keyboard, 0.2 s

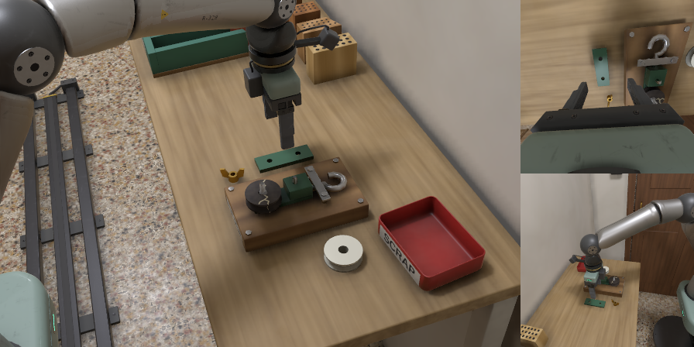R -20 622 785, 0 100 0, 29 0 -96, 74. Camera 1552, -5 68 73, 100 8 0

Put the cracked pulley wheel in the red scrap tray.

> a8 r25 s31
